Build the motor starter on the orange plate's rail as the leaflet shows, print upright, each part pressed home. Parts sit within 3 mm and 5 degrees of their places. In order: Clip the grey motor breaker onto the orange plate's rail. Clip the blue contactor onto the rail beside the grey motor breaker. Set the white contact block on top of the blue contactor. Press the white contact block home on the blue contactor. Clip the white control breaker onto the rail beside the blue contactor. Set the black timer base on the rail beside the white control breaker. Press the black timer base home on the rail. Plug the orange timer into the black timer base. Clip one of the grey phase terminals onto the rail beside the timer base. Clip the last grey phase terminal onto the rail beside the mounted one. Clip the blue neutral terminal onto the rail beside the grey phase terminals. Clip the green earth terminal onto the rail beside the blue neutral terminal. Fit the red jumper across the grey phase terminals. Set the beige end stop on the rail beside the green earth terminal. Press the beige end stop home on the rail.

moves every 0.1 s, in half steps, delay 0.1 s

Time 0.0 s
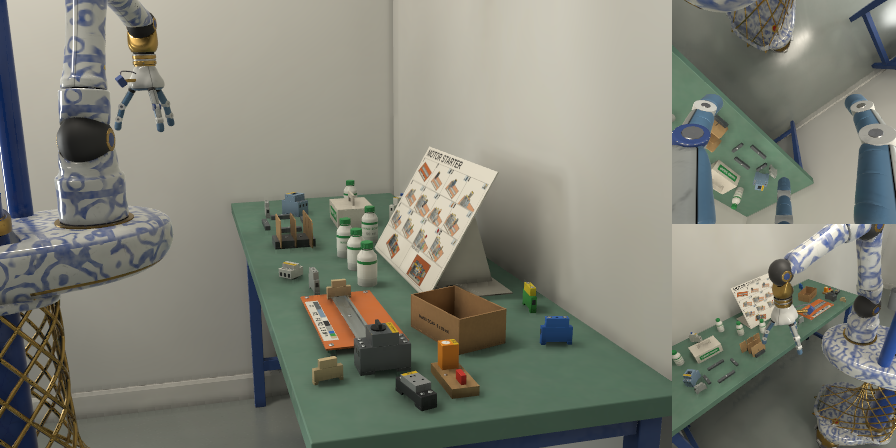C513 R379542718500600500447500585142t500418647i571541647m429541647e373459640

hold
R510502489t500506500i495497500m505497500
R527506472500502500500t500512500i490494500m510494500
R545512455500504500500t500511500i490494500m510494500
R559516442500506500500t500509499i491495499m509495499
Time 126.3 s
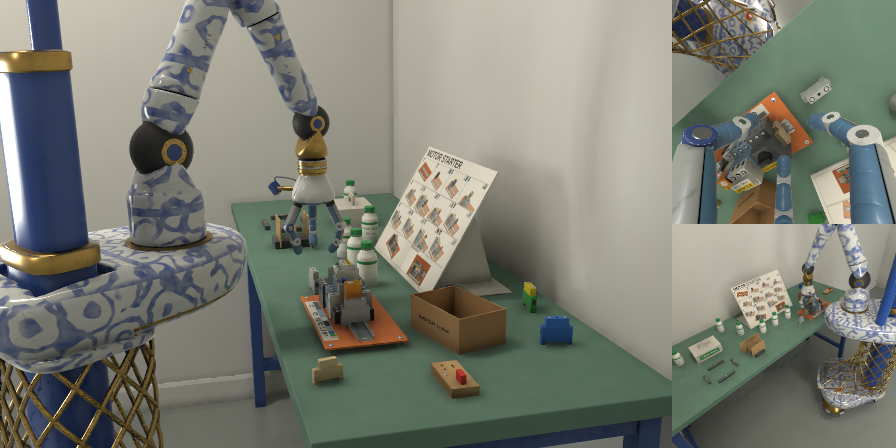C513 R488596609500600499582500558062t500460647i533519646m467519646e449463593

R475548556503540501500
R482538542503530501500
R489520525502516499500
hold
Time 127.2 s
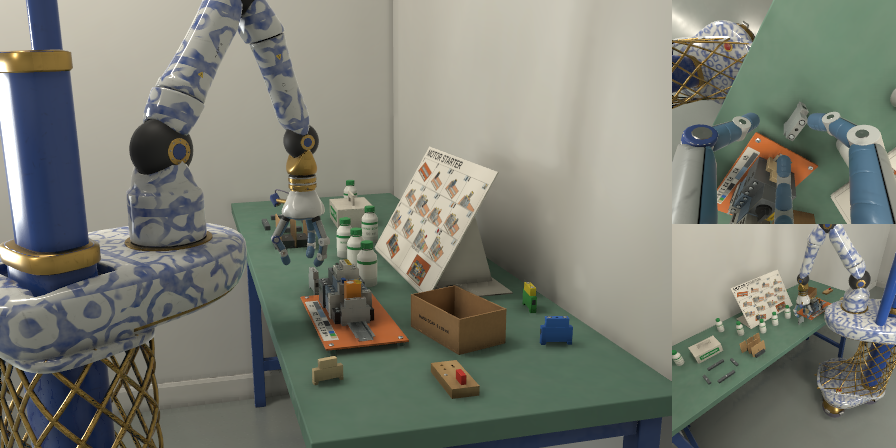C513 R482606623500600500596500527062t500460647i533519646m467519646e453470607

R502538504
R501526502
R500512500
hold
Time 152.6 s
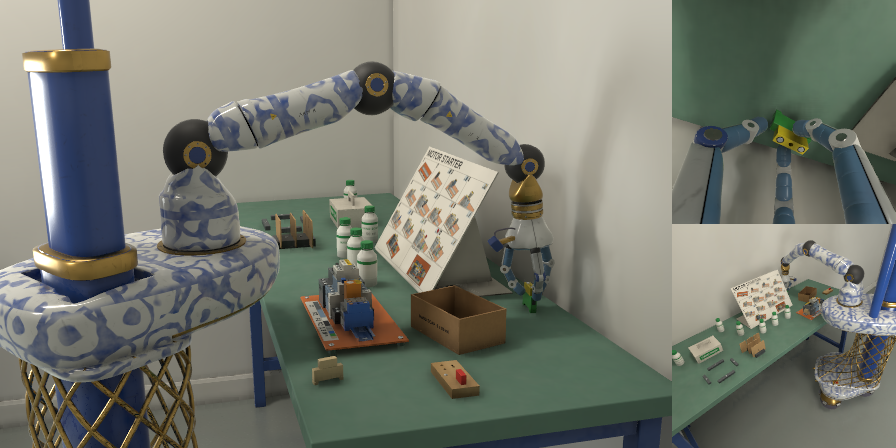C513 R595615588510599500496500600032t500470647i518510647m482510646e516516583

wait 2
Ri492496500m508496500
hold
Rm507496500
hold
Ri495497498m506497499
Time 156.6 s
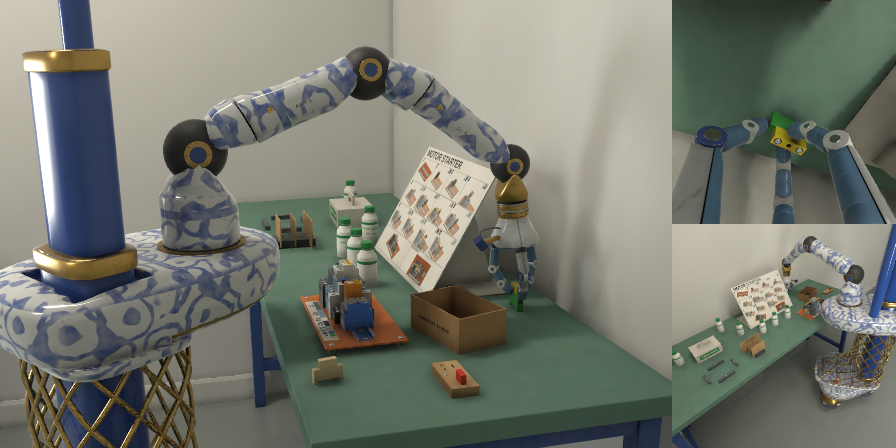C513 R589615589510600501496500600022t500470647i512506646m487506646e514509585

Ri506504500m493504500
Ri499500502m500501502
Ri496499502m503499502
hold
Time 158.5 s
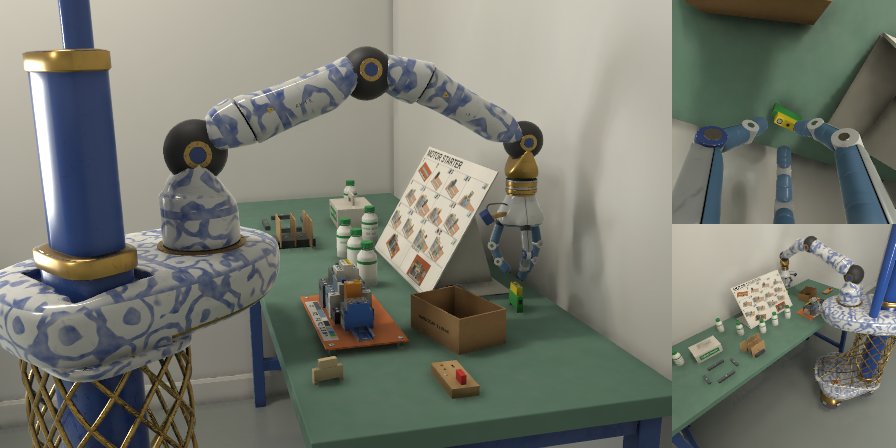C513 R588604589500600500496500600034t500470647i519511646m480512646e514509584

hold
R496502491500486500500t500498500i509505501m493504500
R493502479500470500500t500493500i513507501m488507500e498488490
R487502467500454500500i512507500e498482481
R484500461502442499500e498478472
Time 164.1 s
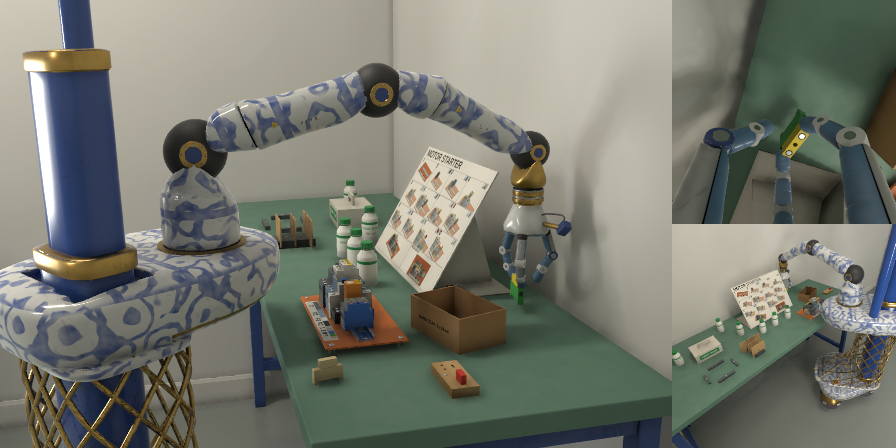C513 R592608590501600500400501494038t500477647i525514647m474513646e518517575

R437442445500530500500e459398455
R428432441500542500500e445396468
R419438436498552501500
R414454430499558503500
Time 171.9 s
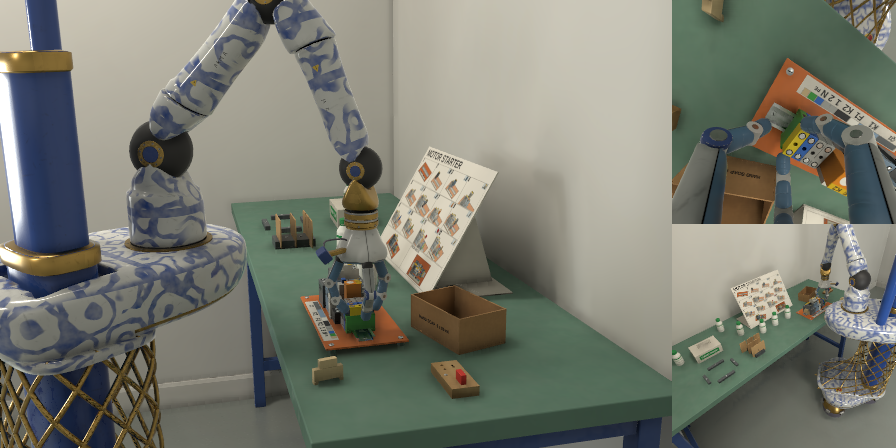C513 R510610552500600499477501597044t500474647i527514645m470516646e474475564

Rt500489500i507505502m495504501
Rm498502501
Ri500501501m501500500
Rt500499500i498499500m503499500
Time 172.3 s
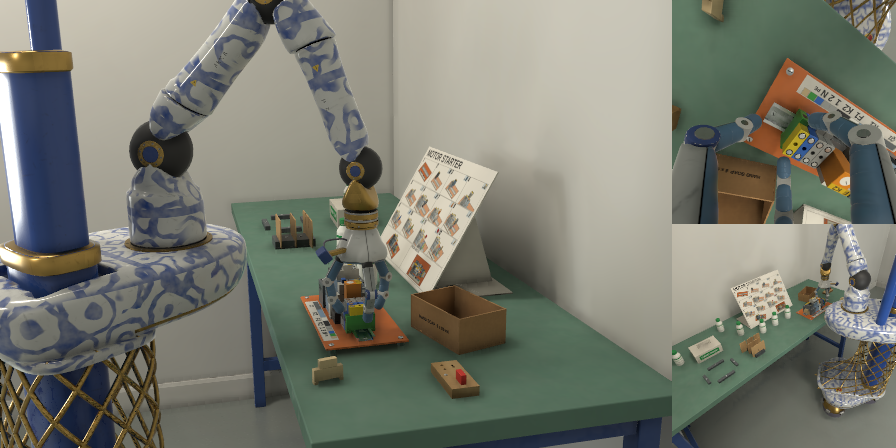C513 R510610552500600499477501597063t500463647i535519646m464520646e474475564

R500498500i498499500
R500480500
R500466500
R500472500
hold
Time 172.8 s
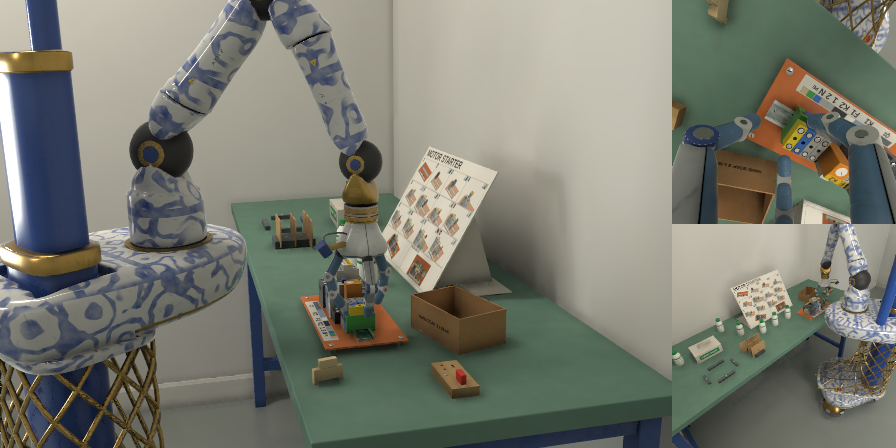C513 R510606552500600499478501597061t500462647i533519646m467519646e471473564

hold
hold
R508490489t500503500i498499500m502499500
R520484473t500509500i493496500m507496500
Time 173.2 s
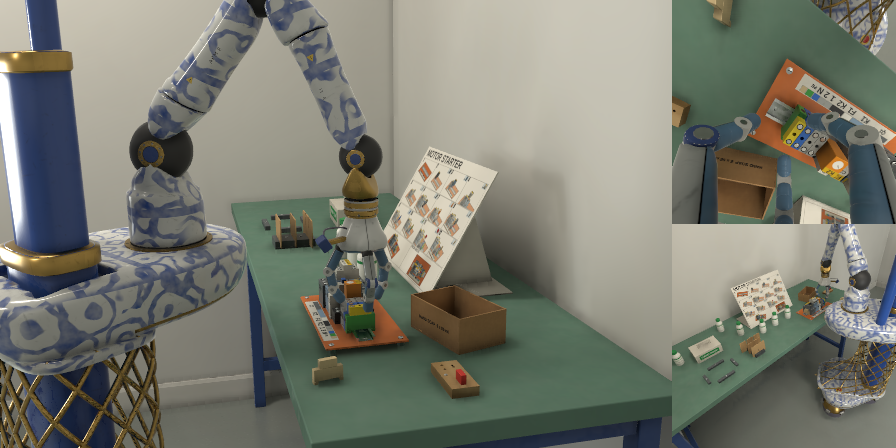C513 R510605552500600499478501597061t500462647i533519646m467519646e471472565

R535490453t500512500i490494500m510494500
R547500436t500513500i490494500m510494500
R558508420t500506500i490495500m509494500
R563514413500502500500t500505500i496498500m504497500
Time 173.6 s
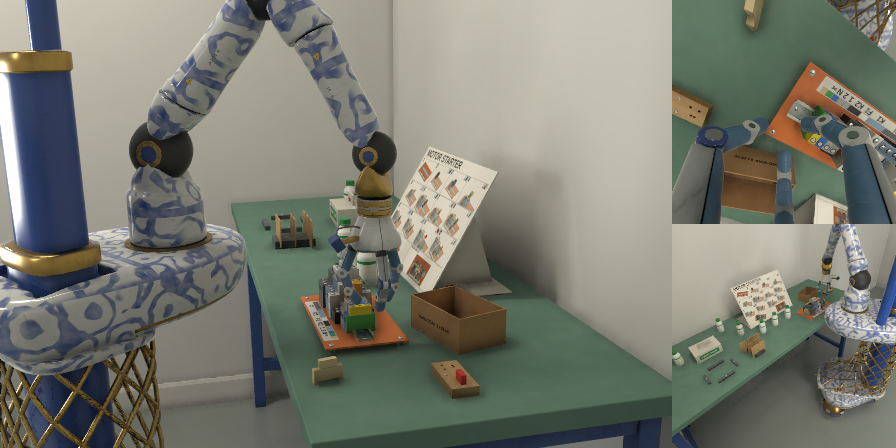C513 R517603543499600499477501597040t500473647i525514647m475515647e473475560

R566518410t500501500e541550456
R568518409t500508497i492495496m508496496e539554455
R567518407t500501500i498499500m502499500e535560453
R563518409501502497500t500506498i493496497m507496497e533564452
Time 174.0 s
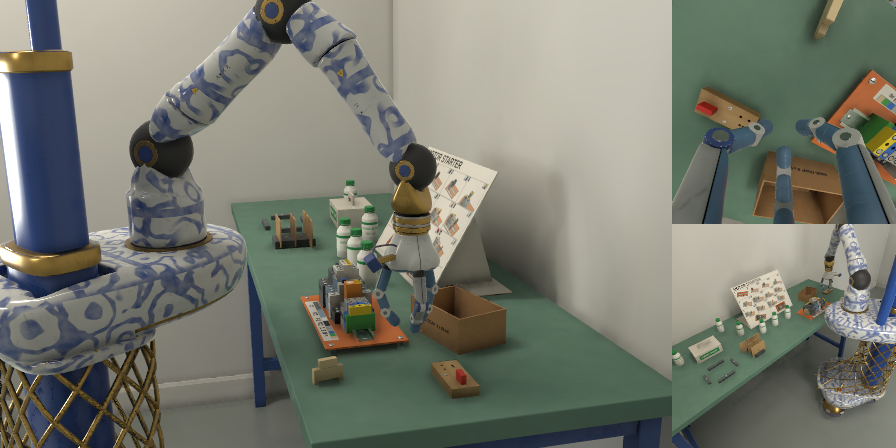C513 R530606524499600499478500598028t500478646i519511646m481511646e481485550

R560516419t500510496i488493494m512493494
R552514432t500498500i502501501m498501501
R539510447t500495502
R528508461t500492503
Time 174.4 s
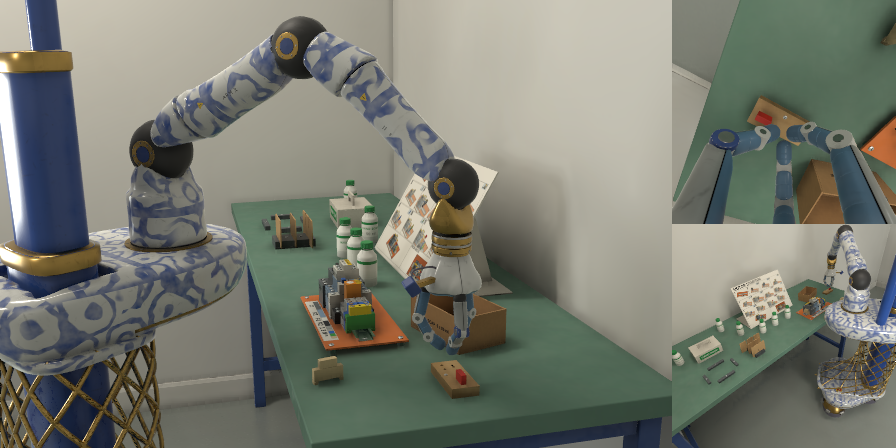C513 R543610506499600500479499598009t500486643i510506642m490506642e487499540

R517504479
hold
hold
hold
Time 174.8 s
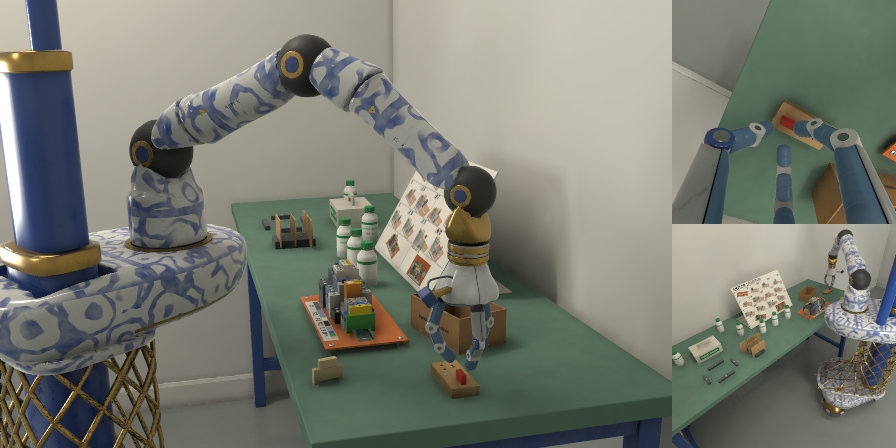C513 R547611501499600500479500598026t500478646i518510646m482510646e489504537

hold
R496518497499502498500
R494534496500502496500
R495534498
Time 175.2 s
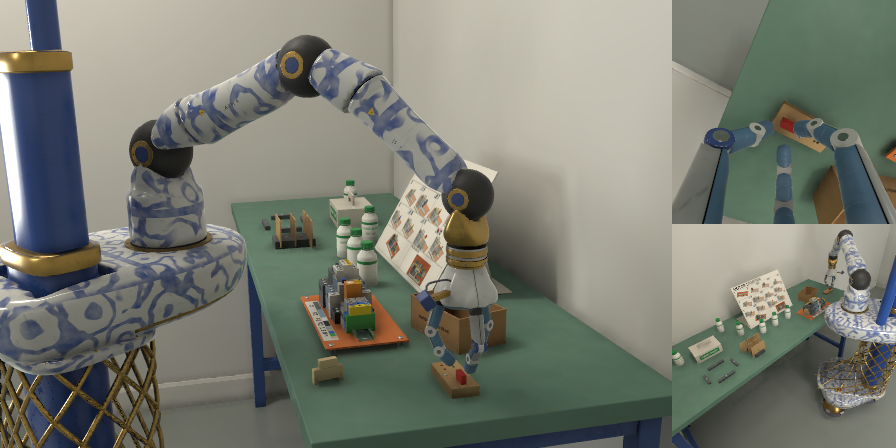C513 R546613501500600499480501598027t500478646i518511646m482510646e489505537

R497524499
R500512500
hold
hold
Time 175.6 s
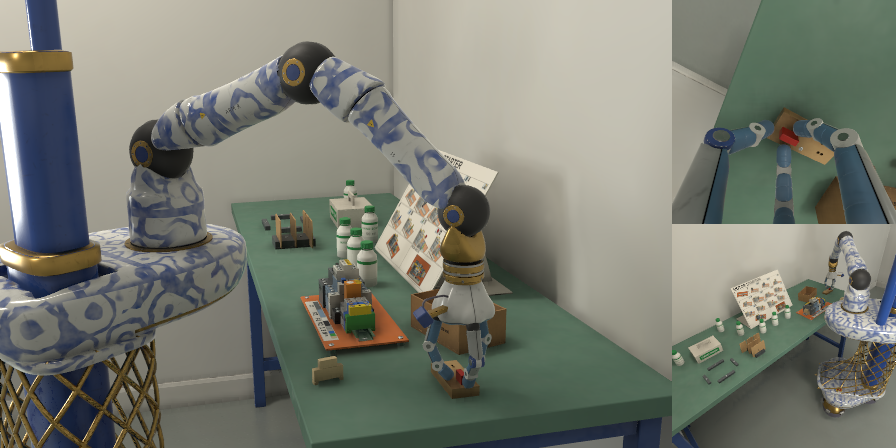C513 R546618500502600500480501598027t500478646i518511646m482510646e490507536

hold
R500500500
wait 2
Rt500510500i492495500m508495500
hold
Ri493496500m507496500
hold
Ri498499500m502499500
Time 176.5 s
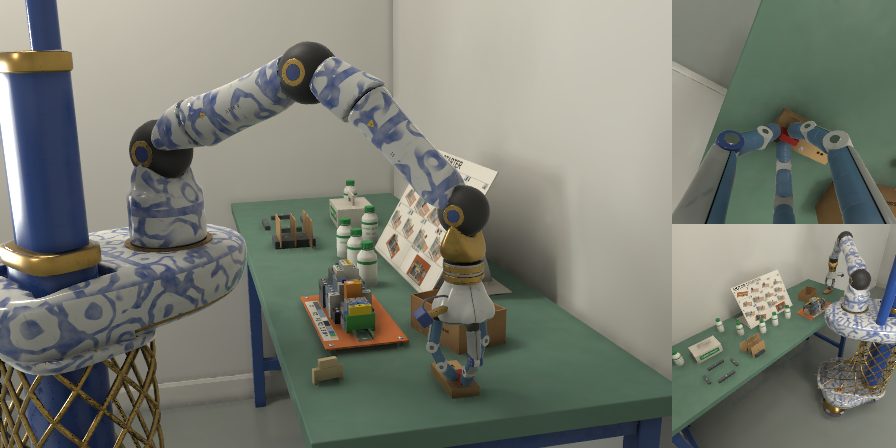C513 R546618500502600500480501598011t500487646i512507647m488507647e490507536

Ri497499500m503499500
Rt500501500i495498499m505498499
Rt500502500i494498499m506498499
Ri494498498m506498498
Rt500503499i494498497m507498497
Ri493498496m507498496
hold
R500496500
R498476501
R494456507
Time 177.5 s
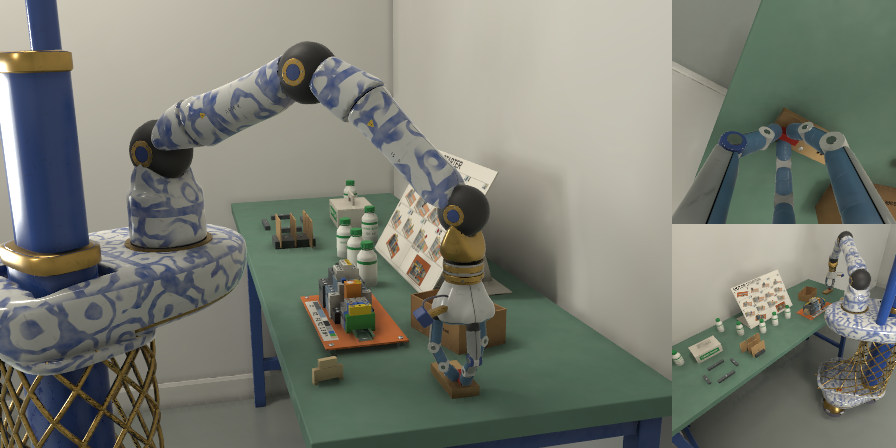C513 R546617500502600500480501598008t500488647i510506647m490506647e490507536

R478452534
R459458563
R442462589
R432464600
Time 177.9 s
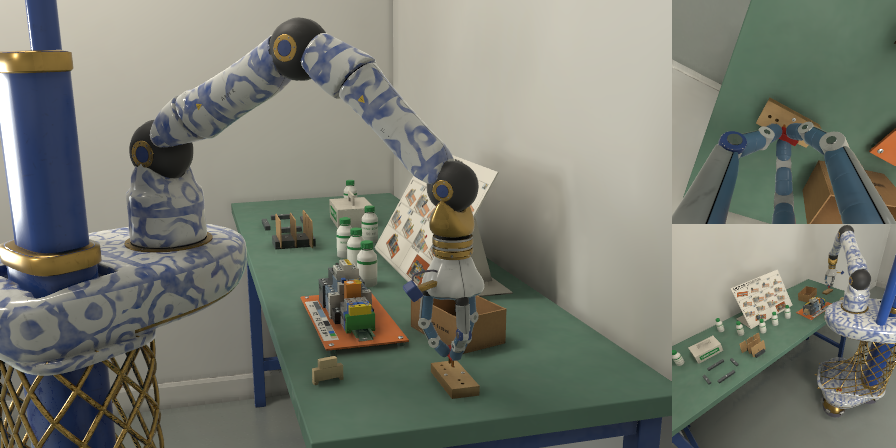C513 R541609507502600499480501598008t500488647i510506647m490506647e485496541

R430466605
R428466606
R428466606
R429468604
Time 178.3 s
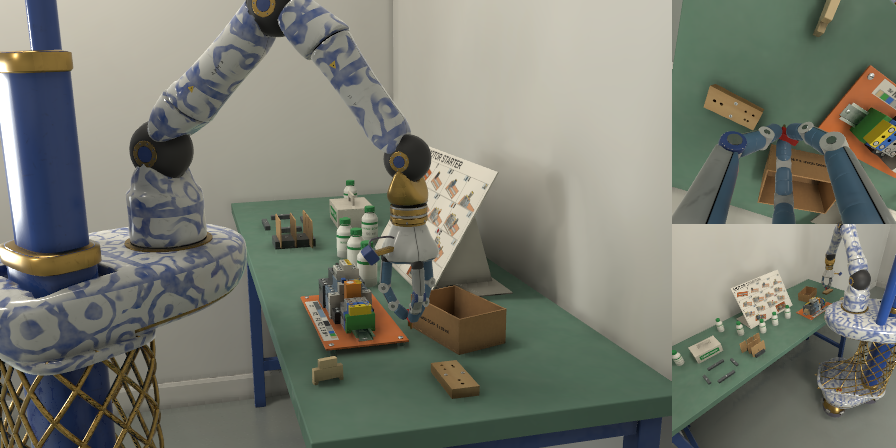C513 R529602526503600499480501598008t500488647i510506647m490506647e476479553

R437480593
R445492581
R456502562
R468508546
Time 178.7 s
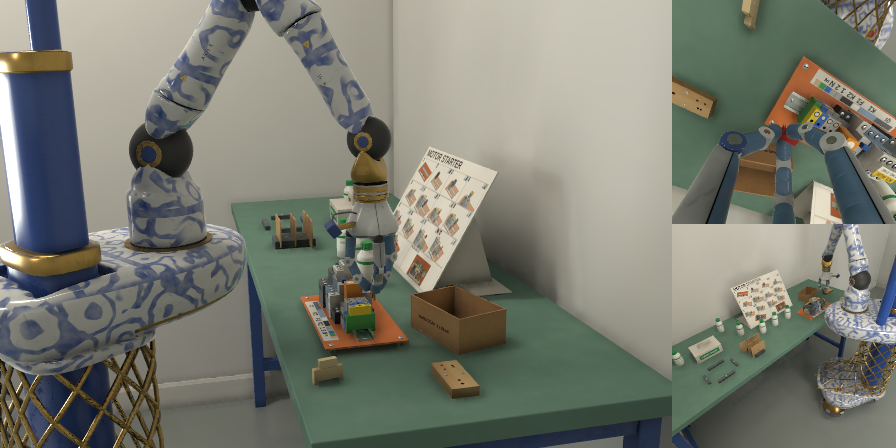C513 R514597549503600499480501598008t500488647i510506647m490506647e466469563

R485506525503500501500
R495502509
hold
hold
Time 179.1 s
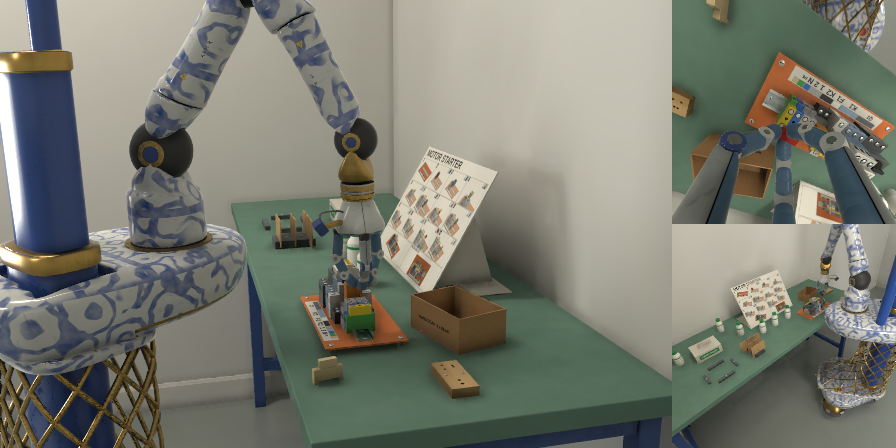C513 R509598555502600500480500598008t500488647i510506647m490506647e464468565

hold
R496504511
R493508523
R492512530498500501500
R493512528497500499500
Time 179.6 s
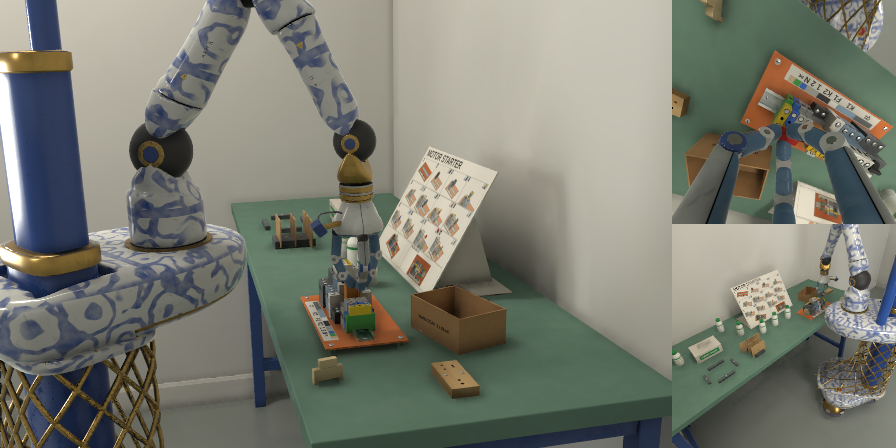C513 R509599557502600501480500598008t500488647i510506647m490506647e464468566

R496510520
R496508511
hold
R500502500
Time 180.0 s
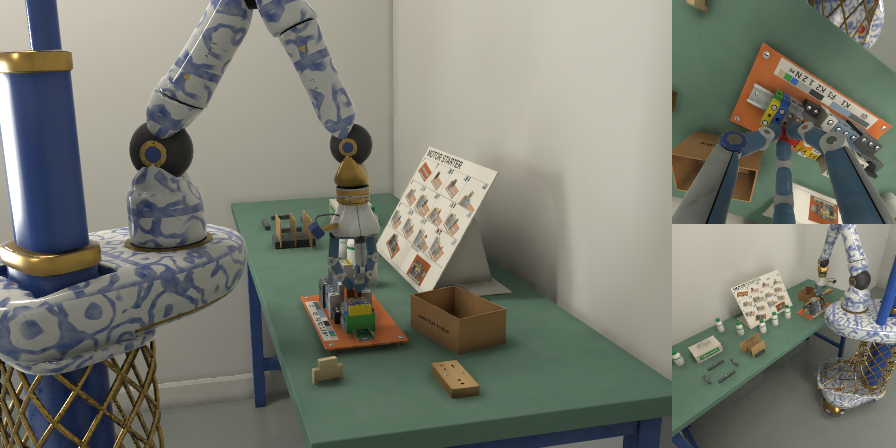C513 R508602562502600499480501598008t500488647i510506647m490506647e466469569

hold
hold
hold
R500500500503498501500e503502501
R502502499505496502500
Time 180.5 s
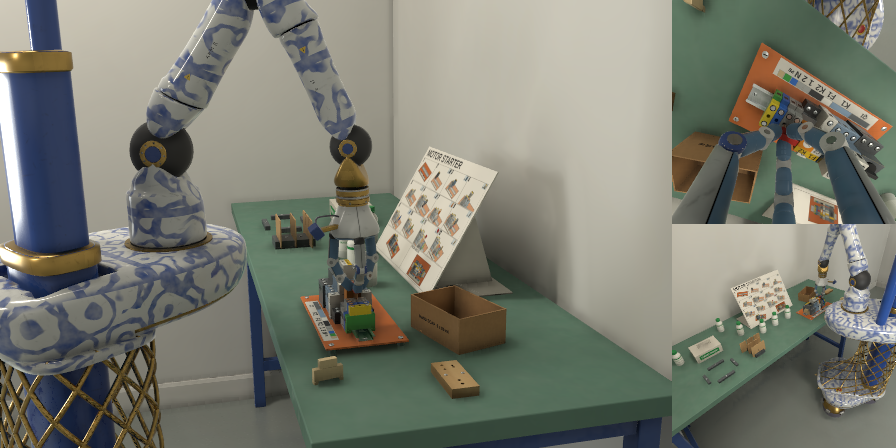C513 R508602562502600499480501598008t500488647i510506647m490506647e466469569

R502504499
R499504498501498502500
R500504500
R500506500
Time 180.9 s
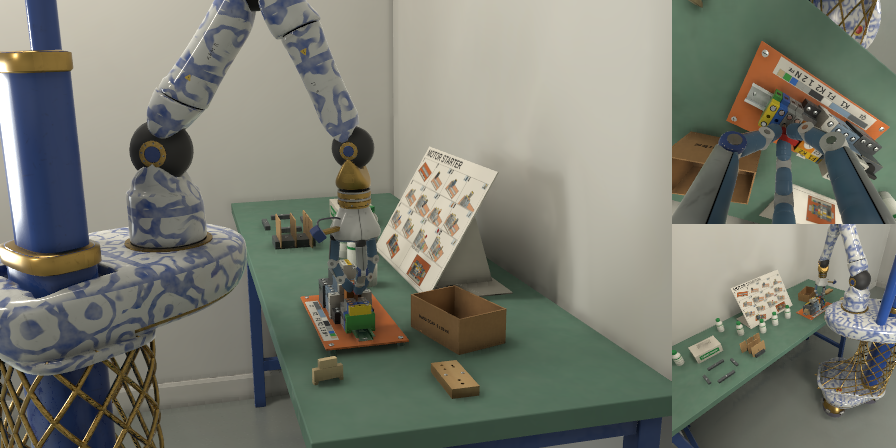C513 R508602562501600502478498598008t500488647i510506647m490506647e467470568

hold
hold
hold
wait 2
R500506500
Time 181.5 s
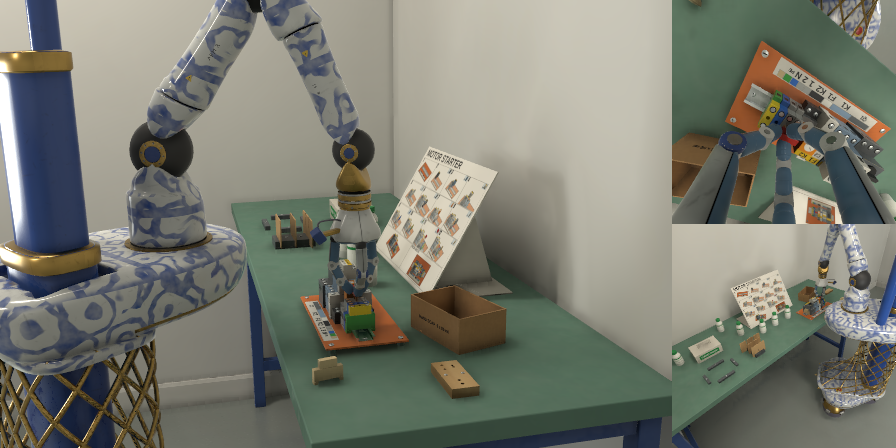C513 R508603562501600502478499597008t500488647i510506647m490506647e468470568

R500510500
R500514500
R500512500
R500508500
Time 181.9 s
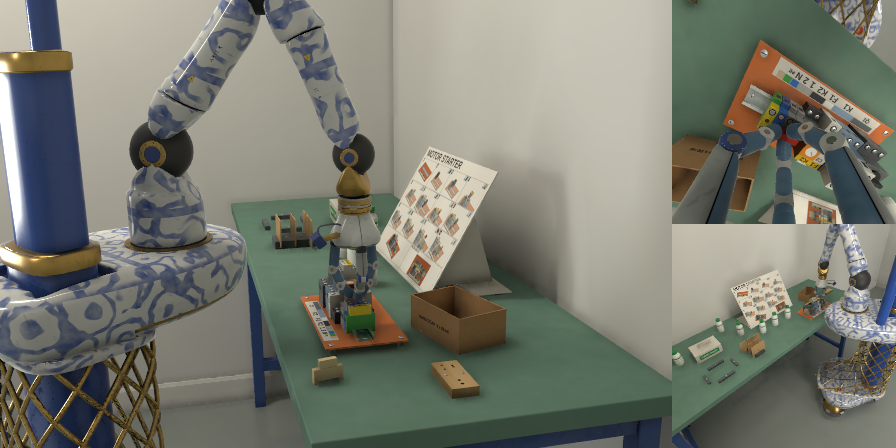C513 R508606562501600502478499597008t500488647i510506647m490506647e469471568

R500502500
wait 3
Rt500499500i499500500m501500500
Rt500501500i499500500m501500500
Rt500499500i501500500m499500500
Rt500498500i501501500m499501500
Rt500497500i502501500m498501500
Rt500497500i502502500m498502500
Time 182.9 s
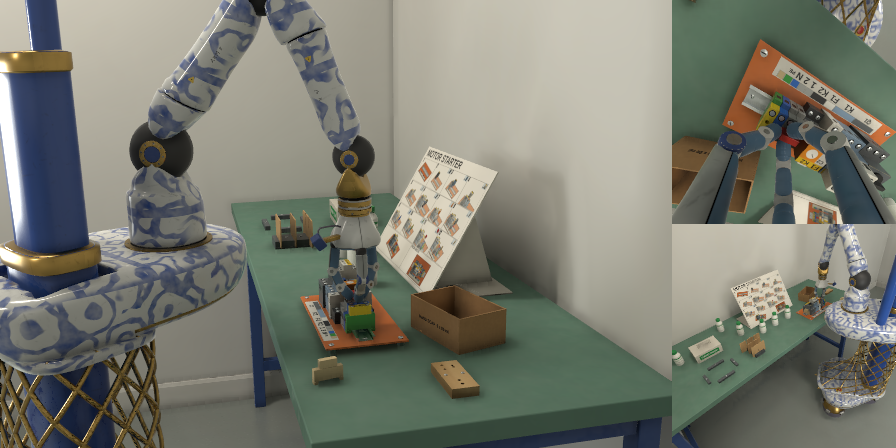C513 R508606562501600502478499597010t500488647i512506647m488506647e470472568

Rt500492500i507504500m493504500
Rt500488499i511507499m489507499
Rt500484499i514509499m486509499
Rt500483500i516509500m484510500
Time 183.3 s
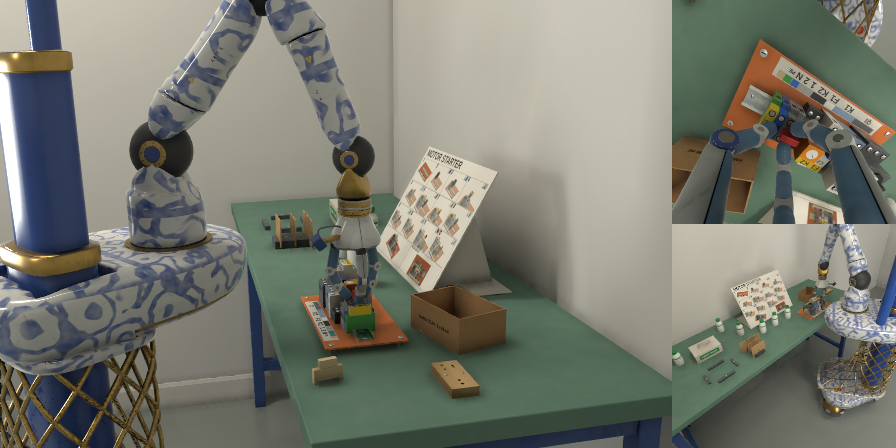C513 R508606562501600502478499597024t500479647i517510647m483510647e470472568

Rt500482500i516510500m484510500
Rt500486500i513507500m487507500
hold
Ri504502500
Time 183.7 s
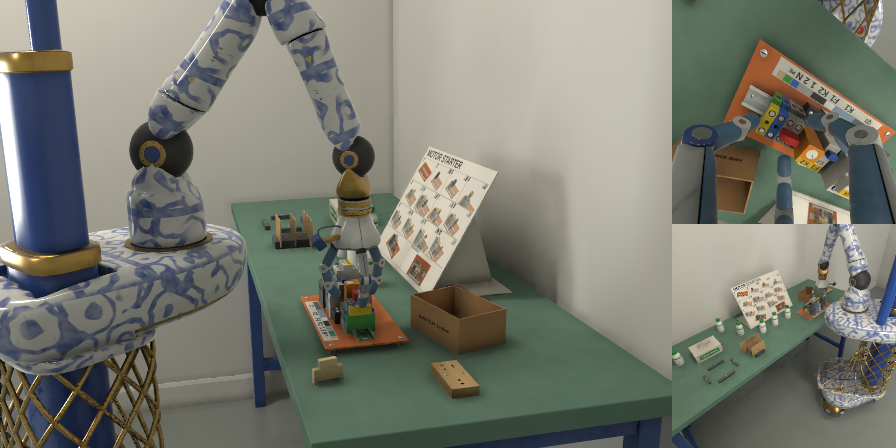C513 R508606562501600502478499597066t500458647i535520647m465521647e470472568

hold
hold
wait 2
R500488500
R500468500
